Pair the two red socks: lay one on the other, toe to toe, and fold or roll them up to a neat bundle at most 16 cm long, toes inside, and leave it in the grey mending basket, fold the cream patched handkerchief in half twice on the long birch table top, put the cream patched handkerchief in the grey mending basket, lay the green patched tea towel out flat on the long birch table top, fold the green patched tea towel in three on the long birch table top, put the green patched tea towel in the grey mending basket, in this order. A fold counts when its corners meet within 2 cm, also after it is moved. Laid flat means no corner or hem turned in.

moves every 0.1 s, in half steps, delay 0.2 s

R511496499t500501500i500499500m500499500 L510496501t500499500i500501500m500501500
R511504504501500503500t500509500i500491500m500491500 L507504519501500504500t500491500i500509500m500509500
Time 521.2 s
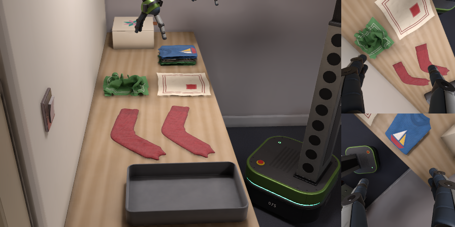C531 R554644806500600500421500561126t500425646i512574647m488574647e621562799 L484645670501600500579500439126t500575645i512426647m488426647e555574687

R510516509501500504500t500512500i500488500m500488500e507524504 L501516544499502508500t500488500i500512500m500512500
R509530518502500507500t500511500i500489500m500489500e518550504 L496532578500504515500t500489500i500511500m500511500
R509544524503500509500t500510499i500490499m500490499e525576506 L494542605500504519500t500489500i500511500m500511500
R507550530506502513500t500511500i500489500m500489500 L496546625502504521500t500489500i500511500m500511500
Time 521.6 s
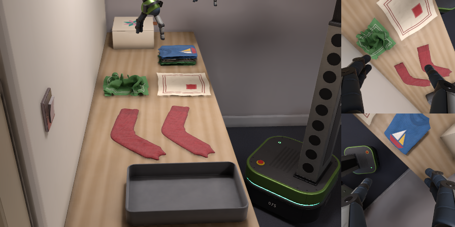C531 R554646806499600500421499561112t500435646i512564647m488564647e622563800 L483647674498600500579502438112t500566646i512436647m488436647e556576688

R507554530506502514500t500511500i500489500m500489500 L500548630502504521500t500489500i500511500m500511500
R510552528507502517500t500512500i500488500m500488500 L507546630503504522500t500489500i500511500m500511500
R512548527507502517500t500511500i500489500m500489500 L514546628506504521500t500489500i500511500m500511500
R519546527506502514500t500500499i500500499m500500499 L524544627507502519500t500499500i500500499m500500499
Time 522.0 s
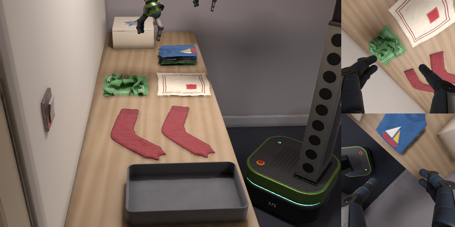C531 R553655812492600503422492562087t500447646i512551647m488551647e626575801 L481655695486599501576511437087t500553646i512449647m488449647e561587698

R523542526506500513500t500508500i500494500m500494500 L533542626507502517500t500493500i500506500m500506500
R528542524505500510500t500504500i500496500m500496500 L544540623506502514500t500497500i500504500m500504500
R531542522506500508500t500505500 L550538619506500513500
R533540523506500508500t500507500i500494500m500494500 L557536617507500511500t500497500i500503500m500503500
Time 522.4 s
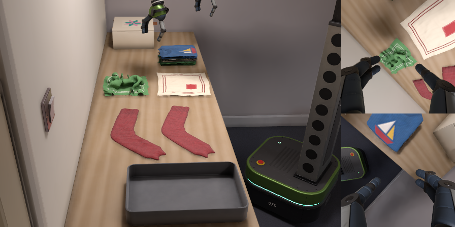C531 R555663816484598507423483562072t500455646i512544647m488544647e633590801 L484663717475597504574521436073t500545646i512455647m488455647e569597707

R535538522506500508500t500517498i500487499m500487499 L563534612507500511500t500486498i500510499m500510499
R538536520506500508500t500499500i500499500m500499500 L570534609509500511500t500498500i500502500m500502500
R541534517506500508500t500495500i500503500m500503500 L576530604510500509500
R543532516506500508500 L580528599510500509500
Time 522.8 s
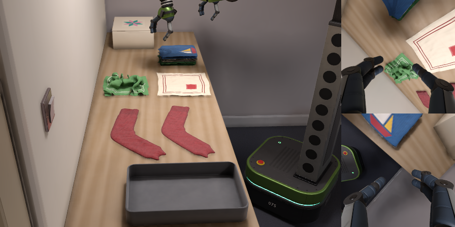C531 R560671820480597510424478561050t500467645i512535646m488535646e640600801 L493670737469595507572529437057t500537645i512463646m488463646e578606714

R545530517506500508500 L583526594510500507500i500498500m500498500
R547528517506500508500 L589526589510500507500
R550526516506500508500 L592524586510500507500
R551524512506500508500 L596522579508500507500
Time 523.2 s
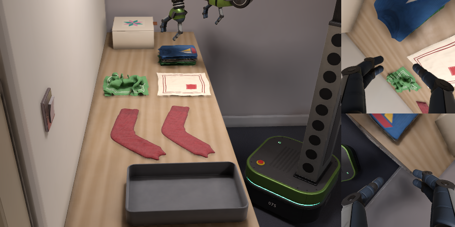C531 R567676823475596513425472560063t500459645i512539647m488539647e649610800 L506675754464592512571536439063t500541646i512461647m488461647e590615719

R553520511508500509500 L600520574509500505500
R553518511508500509500 L605516567510500503500
R556516509508500509500 L606514561511500504500
R558514508506500508500 L608512556511500504500
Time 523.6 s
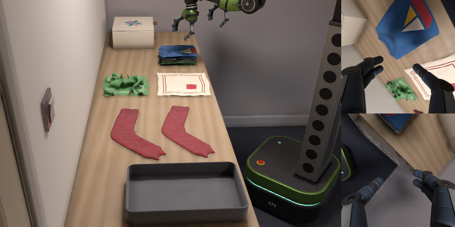C531 R575681826470594517427466559064t500459645i512540647m488540647e659618798 L522679768460590517569542441063t500541646i512460647m488460647e602622720

R559510506506500508500 L610512550510500501500
R561508505506502506500 L612510544510500501500
R561506505506502506500 L614508537510500501500
R562504503506500506500 L614504530511500499500
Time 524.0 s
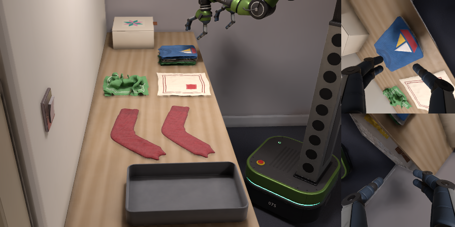C531 R584683827466592520429460558064t500459645i512540647m488540647e670625796 L540681777459588522569546444063t500541646i512460647m488460647e615628718

R563500501506500506500 L614502524509500499500
R566496498508500507500 L614500518509502499500
R566494498508502507500 L616498512509502499500
R568492497508502507500 L616496506509502497500
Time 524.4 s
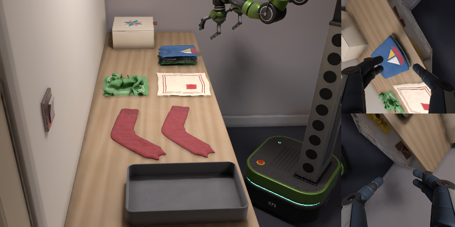C531 R594683828462590524430456556064t500459645i512540647m488540647e682631792 L559682783458587527569549446063t500541646i512460647m488460647e626632713

R566488496506500506500 L615494501510500495500
R563488495506500506500 L604492496
R554486496506500506500 L590492493508500496500
R539490496 L563494493
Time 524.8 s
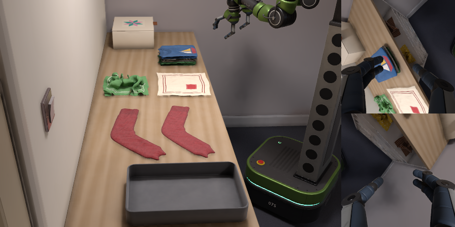C531 R606682828459587528433450555064t500459645i512540647m488540647e694634788 L579682784460586531569551449063t500541646i512460647m488460647e636635705

L535496495
R509498499
hold
hold
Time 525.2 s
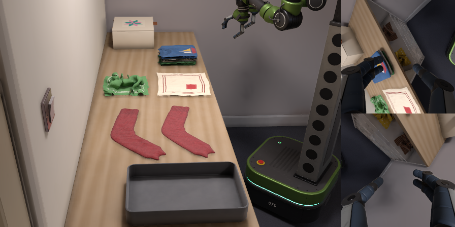C531 R612680827457585530434448554064t500459645i512540647m488540647e702636785 L589680783461586534570552450063t500541646i512460647m488460647e641636699

hold
L503498499
hold
R503498497 L504498499
R503498497 L504498499
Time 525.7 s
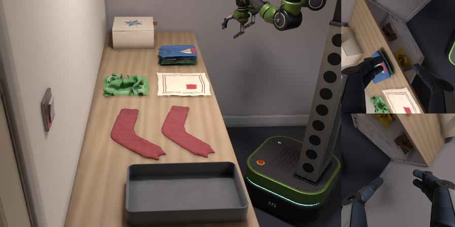C531 R612681827457585530434448554064t500459645i512540647m488540647e702636784 L589681783461586534570551450063t500541646i512460647m488460647e641636699

hold
hold
hold
R503504499 L501504496
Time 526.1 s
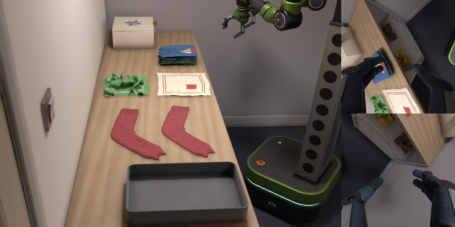C531 R612680827457585530434448554064t500459645i512540647m488540647e702636784 L590680783461586534570551450063t500541646i512460647m488460647e641636699

R503518499e500518500 L501518498e500518500
R503538499e500536500 L501538498e500536500
R501552498e500550500 L503552499e499550502
R501556498e500554500 L503556499e500554500
R501550498e498554499 L503550499e499554502
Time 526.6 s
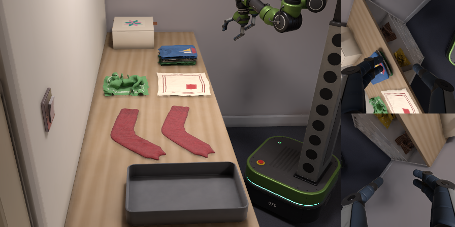C531 R612685827457585530434448554064t500459645i512540647m488540647e702638784 L590685783461586534570551450063t500541646i512460647m488460647e641638698

R503534499e497544501 L501534498e499544502
hold
hold
L503500499
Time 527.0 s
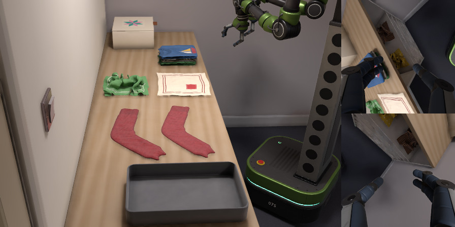C531 R612693827457585530434448554064t500459645i512540647m488540647e702647784 L590693783461586534570551450063t500541646i512460647m488460647e641647698

hold
hold
B500502501
B501507505
B502514511
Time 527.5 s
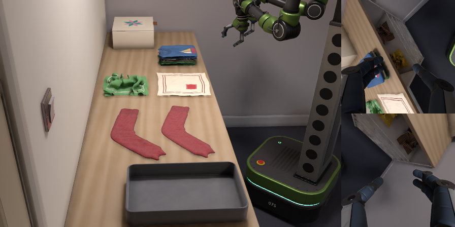C531 R612693827457585530434448554064t500459645i512540647m488540647e702648784 L590693783461586534570551450063t500541646i512460647m488460647e641648698

B504522517
L496500494 B505530522
B505538527
B506544533
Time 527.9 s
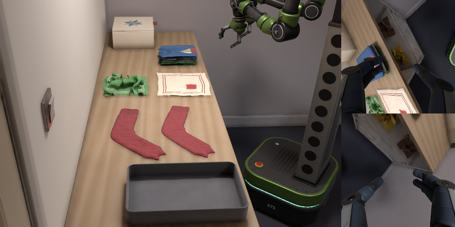C531 R604693820456585528432448551064t500459645i512540647m488540647e697648781 L583693775460586532571551452063t500541646i512460647m488460647e638648693

R500498496 B507550537
B507555541
B507560545
B508564548
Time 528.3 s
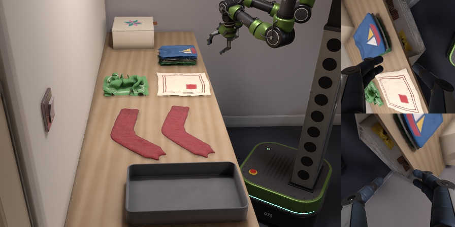C531 R581693796453585524427448544064t500459645i512540647m488540647e679648768 L565693750457586528576551460063t500541646i512460647m488460647e628648676

B508567550
B508570552
B508572554
B509573554
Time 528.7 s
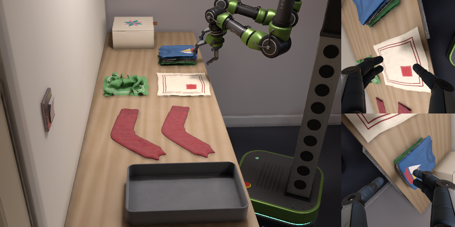C531 R553693760451585517422448534064t500459645i512540647m488540647e655648747 L544693712453586522581551471063t500541646i512460647m488460647e617648648

B509573554
B509572554
B508570553
B508567550
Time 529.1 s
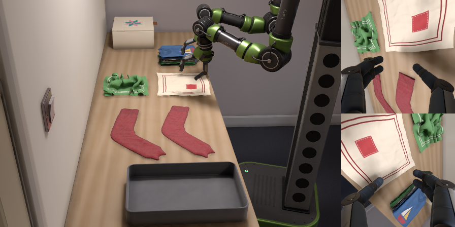C531 R528693714448585509417448521064t500459645i512540647m488540647e631648718 L526693665451586514584551484063t500541646i512460647m488460647e609648614

B507563547
B507559544
B507554541
B507549537
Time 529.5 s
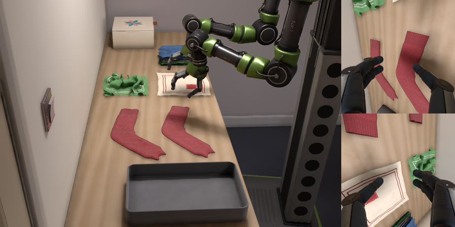C531 R512693670448585502415448508064t500459645i512540647m488540647e613648688 L518693621449586507586551497063t500541646i512460647m488460647e607648582

B506543532
B505536527
B504529522
B503521516
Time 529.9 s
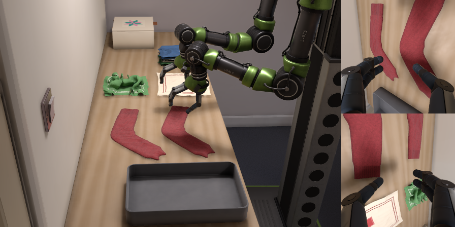C531 R505693637448585496415448500064t500459645i512540647m488540647e603648664 L515693589449586502586551505063t500541646i512460647m488460647e608648558

B502514510
hold
hold
hold
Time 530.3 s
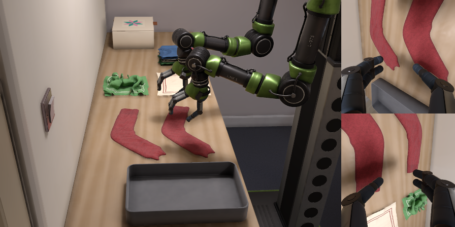C531 R503693623448585494415448496064t500459645i512540647m488540647e599648652 L516693576448586500585551509063t500541646i512460647m488460647e610648547

R500512500501500497500 L500512500499500498500 B500501500
R499528494502500496500 L501528495498500497500
R495554487504500491500 L499554487498500492500
R493574483503498489500 L498576485496500489500
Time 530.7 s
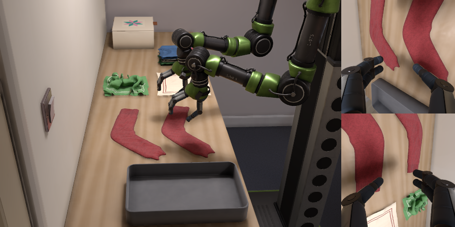C531 R503694624449586494414448496064t500459645i512540647m488540647e599648652 L515694577449586499586551509063t500541646i512460647m488460647e610648547

R491586485504498486500 L496588486496502486500
R493586488505498488500 L496586489496502489500
R495568491504498491500 L498566492497502490500
R499546494 L500544493
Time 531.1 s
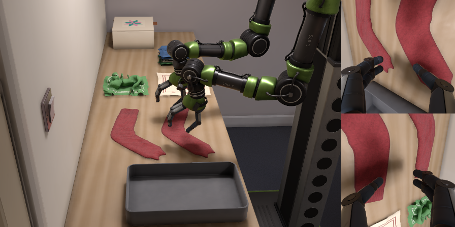C531 R502706621454589496411454494064t500459645i512540647m488540647e595647650 L515707574455589498589545507063t500541646i512460647m488460647e607648547

R502522496501500497500 L501520497
L503508498
hold
hold
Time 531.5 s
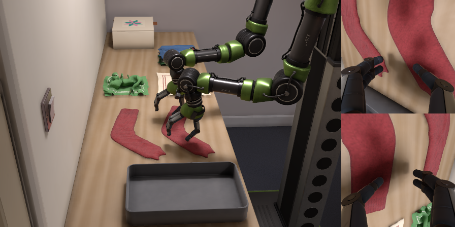C531 R501714620457590497410457493064t500459645i512540647m488540647e590647648 L514714573458591497590542506063t500541646i512460647m488460647e605648548

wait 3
R500498500 L500498500
hold
hold
R500500500 L500502500
R501504497 L501504497502498499500
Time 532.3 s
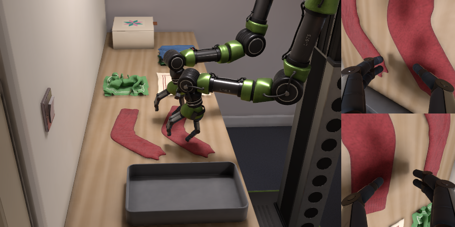C531 R501714620458591497410458493064t500459645i512540647m488540647e590647648 L514714573458591497590543506063t500541646i512460647m488460647e604648548

R501506497 L501506497
R501506497 L501506497
R502506499 L502508499
R502508499 L502508499
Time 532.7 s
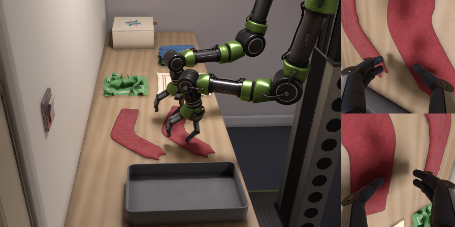C531 R501715620458591497410458493064t500459645i512540647m488540647e590646648 L514715572458591497590542507063t500541646i512460647m488460647e604648548

R503508501 L502508499
R502508499 L502508499
R502506499 L503508501
R502508499 L503508501
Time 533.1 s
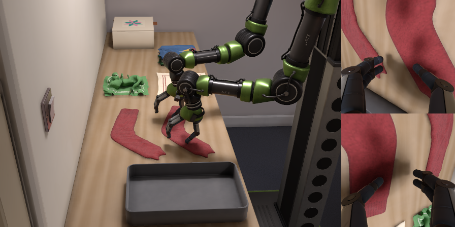C531 R501717620458591497410458493064t500459645i512540647m488540647e590646648 L514717572458591497590542507063t500541646i512460647m488460647e604648548

R503508501 L503506501
R503508501 L502508499
R501508502 L502508499
R500498500 L500498500t500501500
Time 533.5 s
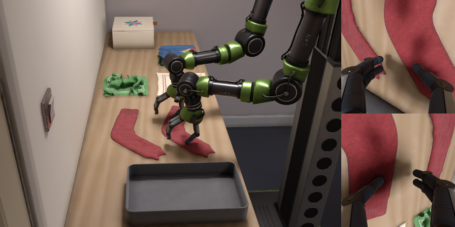C531 R501718620458591497410458493063t500460645i512540647m488540647e589646648 L514718572458591497590542507063t500540646i512460647m488460647e604648548

R500498500 L500498500t500502500
Rt500498501
Lt500502500
Lt500502500
